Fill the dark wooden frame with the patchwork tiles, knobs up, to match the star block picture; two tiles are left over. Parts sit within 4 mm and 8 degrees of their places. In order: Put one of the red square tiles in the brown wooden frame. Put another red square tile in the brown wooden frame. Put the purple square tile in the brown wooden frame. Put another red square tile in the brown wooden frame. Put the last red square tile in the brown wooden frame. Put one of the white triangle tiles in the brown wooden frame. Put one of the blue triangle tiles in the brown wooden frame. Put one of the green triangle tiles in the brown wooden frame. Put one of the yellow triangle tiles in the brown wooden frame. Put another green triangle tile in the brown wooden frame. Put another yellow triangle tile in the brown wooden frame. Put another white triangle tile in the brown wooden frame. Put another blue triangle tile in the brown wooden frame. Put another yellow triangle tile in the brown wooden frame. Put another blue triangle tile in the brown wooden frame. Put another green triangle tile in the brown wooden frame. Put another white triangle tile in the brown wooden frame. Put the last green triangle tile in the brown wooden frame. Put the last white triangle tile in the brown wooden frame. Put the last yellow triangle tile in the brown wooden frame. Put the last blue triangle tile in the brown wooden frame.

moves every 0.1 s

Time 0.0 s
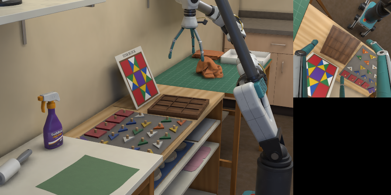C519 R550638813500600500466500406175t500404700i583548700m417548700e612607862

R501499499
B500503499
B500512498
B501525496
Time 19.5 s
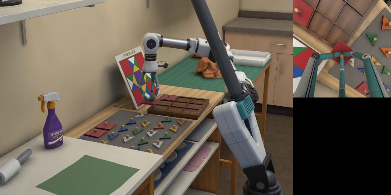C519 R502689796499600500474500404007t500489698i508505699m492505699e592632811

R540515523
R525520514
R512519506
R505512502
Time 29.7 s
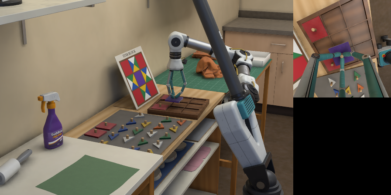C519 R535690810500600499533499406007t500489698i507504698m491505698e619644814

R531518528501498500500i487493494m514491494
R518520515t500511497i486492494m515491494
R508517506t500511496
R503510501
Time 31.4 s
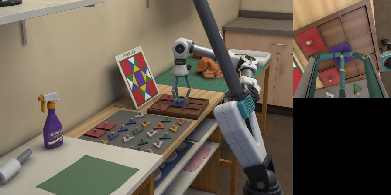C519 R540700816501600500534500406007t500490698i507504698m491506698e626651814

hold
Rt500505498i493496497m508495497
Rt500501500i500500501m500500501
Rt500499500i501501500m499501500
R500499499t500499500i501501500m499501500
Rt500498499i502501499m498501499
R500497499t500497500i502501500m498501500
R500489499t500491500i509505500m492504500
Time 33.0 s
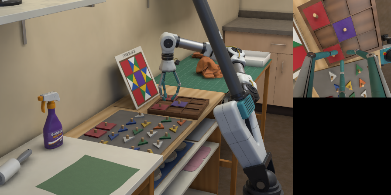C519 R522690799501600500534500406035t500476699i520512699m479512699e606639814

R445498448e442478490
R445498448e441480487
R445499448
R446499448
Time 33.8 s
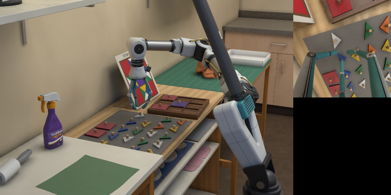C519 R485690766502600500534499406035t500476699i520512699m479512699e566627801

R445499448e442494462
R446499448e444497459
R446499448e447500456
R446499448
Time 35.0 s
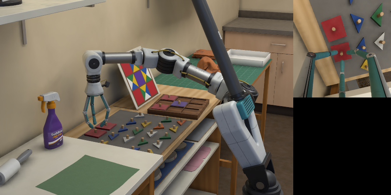C519 R441697725501600500534499406035t500476699i520512699m479512699e523631760

hold
R501501499500500501500
hold
hold
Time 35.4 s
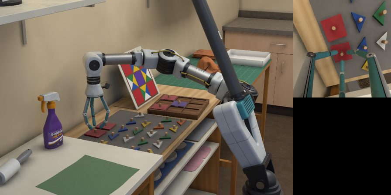C519 R440698725501600500534500406035t500476699i520512699m479512699e523631760

hold
R500505499t500505500i495497500m505497500
R500511499t500511500i491495500m509495500
R500514499501500500500t500512500i490494500m510494500
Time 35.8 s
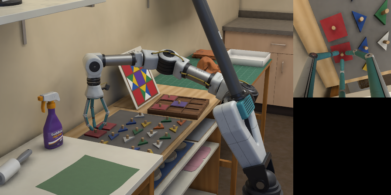C519 R440699725500600500534500406025t500481699i516509699m483510699e523632761

R500512499t500501500i498499500m501499500
R501506499t500505499i493496498m507496498
Rt500502500i498499500m502499500
Rt500504500i497498500m503498500
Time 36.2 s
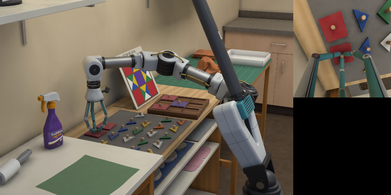C519 R440703725500600500534500406010t500489699i509505699m490506699e522633761

Ri499499500m501499500
Rt500506497i492495496m509495496
Rt500511495i485492493m515491493
Rt500512495i484491493m516491493
Rt500511496i485492494
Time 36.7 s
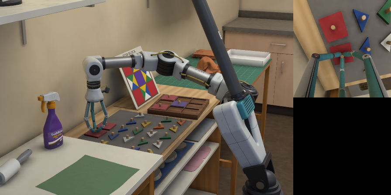C519 R440703725500600500534500406007t500490698i508505698m491505698e522633761

hold
Rt500510497
R501494498
R501485498
R502475499
R504468501
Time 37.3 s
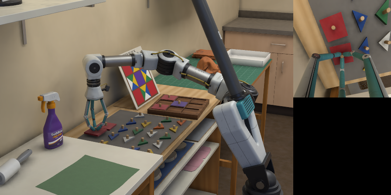C519 R440700725500600501534500406007t500490698i508505698m491505698e523632760

R509468506
R515473511
R522480516
R526488519
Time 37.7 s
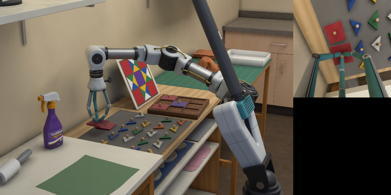C519 R444691728500600501534501406007t500490698i508505698m491505698e526627764

R523493517
R515496511
hold
hold
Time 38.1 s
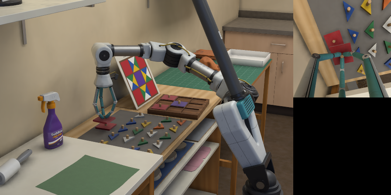C519 R450689733500600500534500406007t500490698i508505698m491505698e531626770

hold
B500500499
B500500489
B500500472
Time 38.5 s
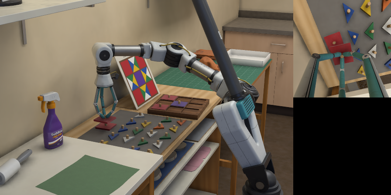C519 R451689736500600501532501405007t500490698i508505698m491505698e532626771

B500500456
B500500451
B500500457
B500500474
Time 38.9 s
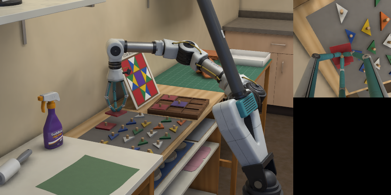C519 R462689755500600500521500402007t500490698i508505698m491505698e547626781

hold
hold
hold
hold
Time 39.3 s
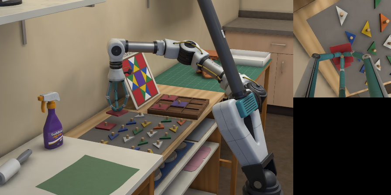C519 R463689757500600500519500402007t500490698i508505698m491505698e548626781

hold
R502499500
R509499504500499500500
R518499510500498500500
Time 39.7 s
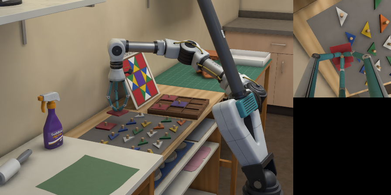C519 R464689758501600501520500402007t500490698i508505698m491505698e549626782

R531498520500497500500
R541498527500496500500
R550498534500495500500i485493494
R556498537500495500500
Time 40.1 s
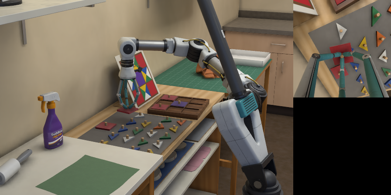C519 R475689766500600501524501403007t500490698i508505698m491505698e560625792

R559499539500495500500
R560499539500495499500
R560499539500495499500e559508530
R560498539500495499500e559508526
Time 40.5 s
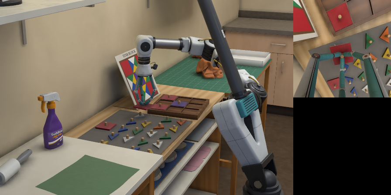C519 R496689781500600501530501405007t500490698i508505698m491505698e580627804

R560498539500495499500e559511523
R560499539500495499500e559513520
R559499540500495499500e559514517
R560498540500495499500t500509497m516492493
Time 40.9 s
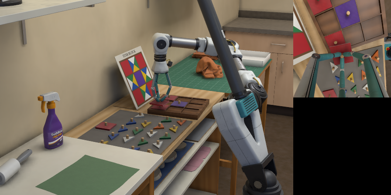C519 R516689794500600500535501406007t500490698i508505698m491505698e600630811

R560498539500495499500
R560499539500495499500
R560499539500495499500
R560499540500495499500
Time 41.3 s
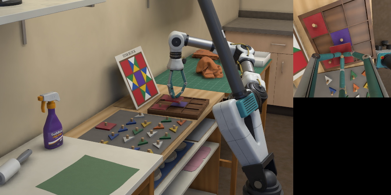C519 R533689806500600500540500408007t500490698i508505698m491505698e620637814

R560498539500495500500e554522497
R560499539500495500500e552521495
R560501539500496500500
R557504538501497499500
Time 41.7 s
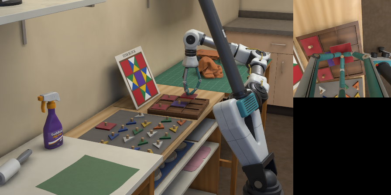C519 R555689821499600499545500411007t500490698i508505698m491505698e638644813

R546512531501498499500
R532519521
R518520510
R508516503
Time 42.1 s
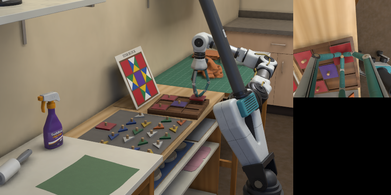C519 R566696829500600500547500412007t500490698i508505698m491505698e649651811

R502508500
hold
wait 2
R500499498
R500500499
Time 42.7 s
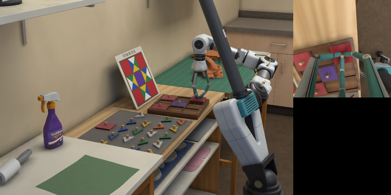C519 R566697829500600500547500412007t500490698i508505698m491505698e649652811

R500503499
R500507499
R500507498
R500506498
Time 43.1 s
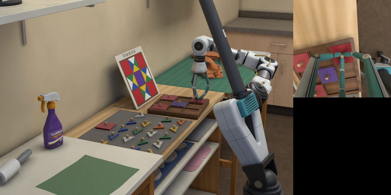C519 R566700829500600500547500412007t500490698i508505698m491505698e650652811

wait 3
Rt500504499i492496497m508496497
Rt500499500i499500500m500500501
Ri501500500m499500500
R500499499t500498500i501501500m499501500
Rt500498500i502501500m498501499
R500497499t500497500i502501500
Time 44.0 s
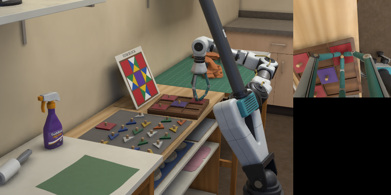C519 R566700829500600500547500412012t500488699i510506699m489507698e650653811

R500489499t500491500i508505500m492504500
R498479497t500490501i510505501m491505501
R488472490t500492501
R475471480t500496501
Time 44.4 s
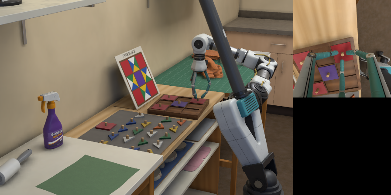C519 R565696828500600500547500412032t500478699i519511699m481511699e648651811

R460478470i502501500
R449486463
R444493459
R442497457
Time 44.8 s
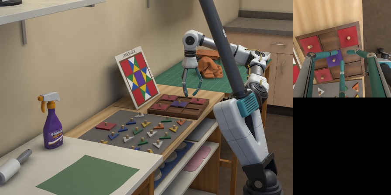C519 R550690818500600501547500412035t500476700i521512699m480512699e635644814

R442498457
R442499457
R442499457e447473497
R442499457e445473493
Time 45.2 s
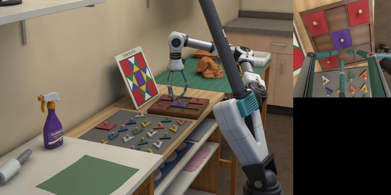C519 R531690804501600500547500412035t500476700i521512699m480512699e617638815

R443498457e444474490
R443498458
R442499458
R442499458
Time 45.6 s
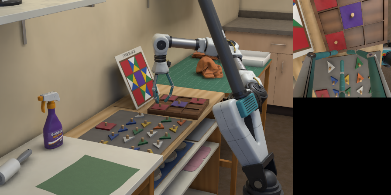C519 R512690791501600500547500411035t500476700i521512699m480512699e598630811

R442499457
R442499457
R442499457e441494473
R442499457
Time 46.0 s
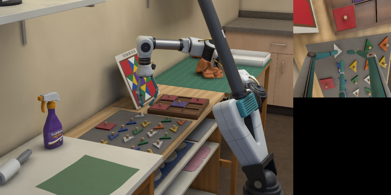C519 R495690779501600500547500412035t500476700i521512699m480512699e577627803

R443499457
R443498458
R443499457
R442499458
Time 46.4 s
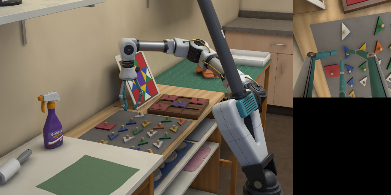C519 R474690764501600500547500412035t500476700i521512699m480512699e558626791

R443502457
R445506459
R454513465
R465519474
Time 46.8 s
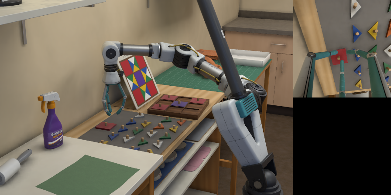C519 R456692750501600500547499412035t500476700i521512699m480512699e541629774

R480520485
R491516493
R498509497
hold
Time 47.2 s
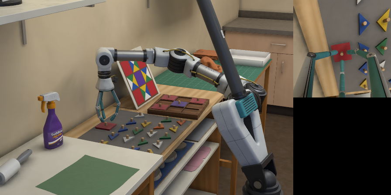C519 R450698747501600500547500412035t500476700i521512699m480512699e536633770

hold
hold
R500505499t500503500i498499500m501499501
R500511499t500509500i493496500m506496501
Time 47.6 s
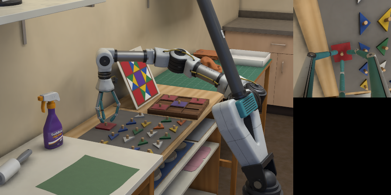C519 R450698747500600500547500412035t500477700i521512699m480512699e537633771

R500514499t500513500i490494500m510494500
R500512499t500511500i490494500m511494500
R500507499i496498500m505497500
Rt500501500m501500500
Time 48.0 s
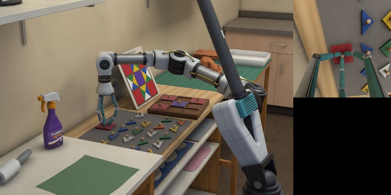C519 R450703747500600500547500412011t500490700i511506700m490506700e536635771

Rt500505498i495497498m505497497
Rt500507497i492495497m509495496
Ri493496497m507496497
Rt500506498i492495497m508495497
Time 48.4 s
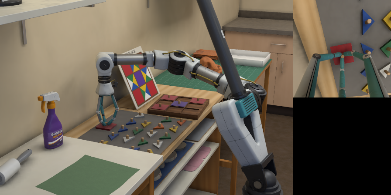C519 R450703747500600500547500412008t500491699i510506699m491505699e536635771

Rt500507497i490494496m510494496
Rt500508497i489494495m511493495
hold
Rm512493495
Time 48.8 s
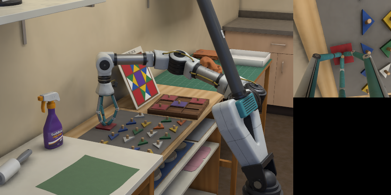C519 R450703747500600500547500412007t500492698i509506698m491505699e536635771

R501493499t500509497i488493495
R501484498
R506473500m513493495
R515463504i487493495
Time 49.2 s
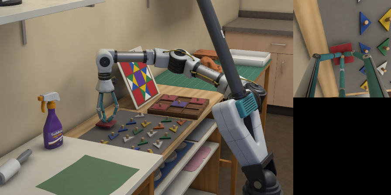C519 R450698747500600500547500412007t500492698i509505698m491505699e537634771

R529464511m514493495e522480519
R544471518500499500500t500510497e535480534
R556483523i486492494m514492494
R563493526t500511496i485492494m515492494
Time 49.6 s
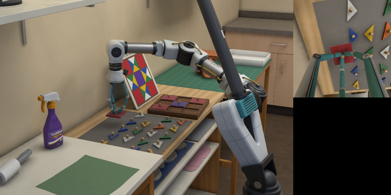C519 R464689753499600501547501412007t500492699i509506698m491505699e547626780

R565497527i484491493m516491493
R565498526
R565498526
R564499526
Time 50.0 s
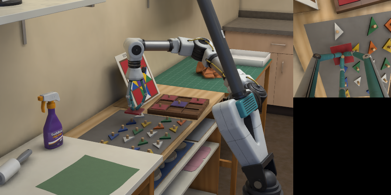C519 R486689762499600500547501412007t500492698i509506698m491505699e566625796

R564499526e556505532
R564498526500499499500e558507529
R565499525e560508526
R565499526e562510524
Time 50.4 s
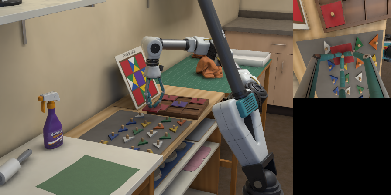C519 R507689771499600500548501412007t500492698i509506698m491505699e586626806

R564499526
R564499526
R564498526500499499500
R565499526
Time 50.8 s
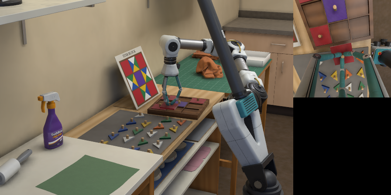C519 R525689779499600500548501412007t500492698i509506698m491505699e607631812

R564500526
R564502526e564526502
R556508522e559526500
R543517516e545524498
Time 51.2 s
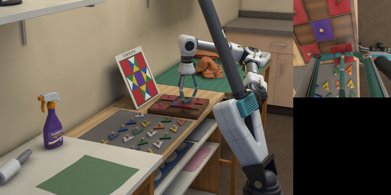C519 R548691789499600500549501413007t500492698i509506698m491505699e629639814

R526521509
R512519504
R504512501500500499500i483492493m516492493
R501505499
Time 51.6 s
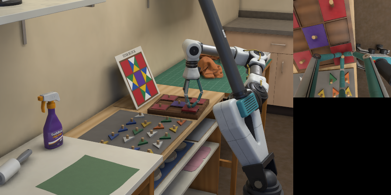C519 R552697791500600500549500413007t500492698i509506698m491505699e636644814

hold
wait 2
R500499499
R499500499
R499504499
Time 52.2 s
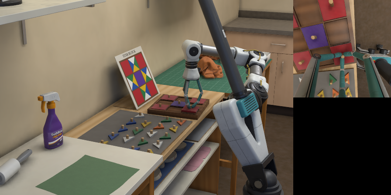C519 R552698791500600500549500413007t500492698i509506698m491505699e636644814

R500507499
R500508499
R500506499
hold
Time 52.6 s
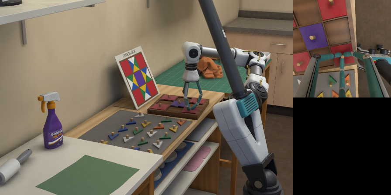C519 R552700791500600500549500413006t500492698i509506698m491505699e636645814

hold
R500500499
R500496499
R499496500
